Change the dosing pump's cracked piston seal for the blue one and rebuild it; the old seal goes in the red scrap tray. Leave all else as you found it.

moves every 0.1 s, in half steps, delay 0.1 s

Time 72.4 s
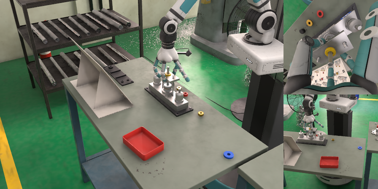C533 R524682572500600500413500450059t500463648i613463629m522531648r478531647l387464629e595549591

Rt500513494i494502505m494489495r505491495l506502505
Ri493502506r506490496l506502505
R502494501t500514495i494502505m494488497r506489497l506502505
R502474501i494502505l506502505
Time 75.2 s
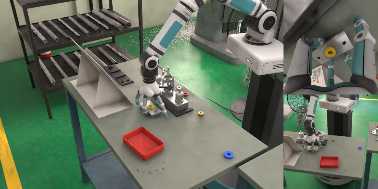C533 R501713547500600500413500450057t500463646i591470645m521530646r479529646l411471645e569578575

Rt500501500m500500501r500501500
Rt500499500m500501500
Rm501501500
Rt500499500r499500500
Rm501501500r499501500
Rt500495500i501500499m503504500r496504500l498500499
R502494501t500491499i511496493m506506499r493508500l489497494
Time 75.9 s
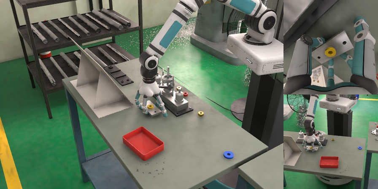C533 R501713547500600500413500450061t500460647i591470645m522532647r478531646l411471645e569578575

R502472501t500489500i516495490m507509500r492509501l484495491
R502442501t500489500i517495488m508510500r492510501
R503414503i512497491r495507500l488496492
R505398505i508498493l491497493
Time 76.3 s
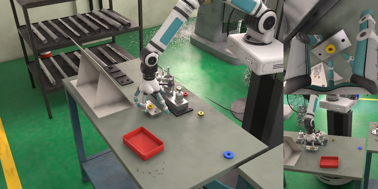C533 R501707547500600500413500450083t500450647i604466636m529540647r471540647l397467637e571575575

R509394512l493498494
R515396519
R525400527l498499498
R533404535l498499498
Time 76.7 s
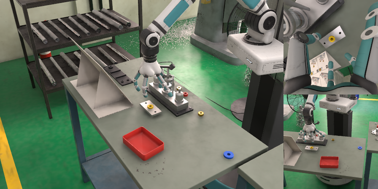C533 R503685549500600500413499450093t500446647i612464630m532544647r468544646l389464631e581562580

R544416547
R554430557
R563458567
R566488571
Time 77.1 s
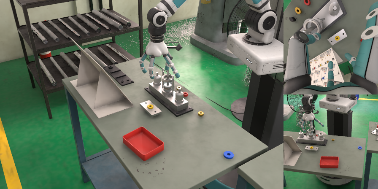C533 R512666559499600500413499450093t500446647i612464629m532544647r468544646l388463630e595550587

R555530561
R541564544
R522570526
R509556510
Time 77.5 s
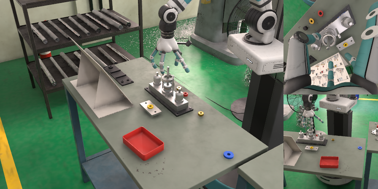C533 R524672571500600500413499450093t500446647i612464629m532544647r468544646l387463629e601546592

R503530503
hold
R504498501
R502498501
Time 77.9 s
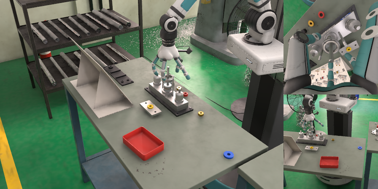C533 R525680572500600500413500450093t500446647i612464629m532544647r468544646l387463629e597548592

R500500502t500502500m499498500r501499500
R500512502t500505500m497496500r503496500
R500526502t500509500m495493500r505493500
R503530503t500511500m494491500r506491500
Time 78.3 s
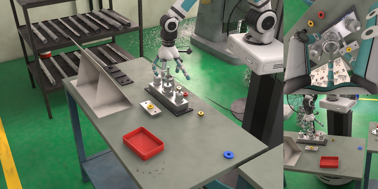C533 R525681572500600500413500450090t500447647i612464629m531543647r469543646l387463629e597548591

R501522504t500511500m493490500r507490500
R502512501t500511500m493490500r507490500
Rt500511500m493490500r507490500
Rt500506500m496494500r506491500
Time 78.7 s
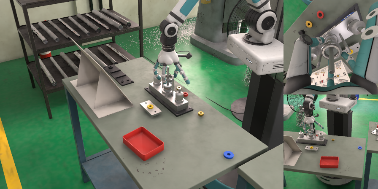C533 R525686572500600500413500450064t500460647i612464629m524533647r476533646l387463629e594550591

Rm500499500r503496500
R501498504t500505498i499500501m497496498r502498499
Rt500510496i495501505m494493497r504495497l503501503
Rt500514494i494502505m492490495r506492495l507502506
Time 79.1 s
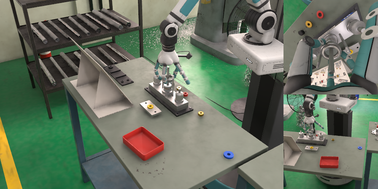C533 R525686572500600500413500450056t500465647i612464630m522529647r479529647l387463629e594550591

Ri494502505r506491496l508503507
R500494502t500513495i494502505m492489495r507491496l507502506
R500476502i494502505m492489496l506502505
R500452502i494502504l506502505
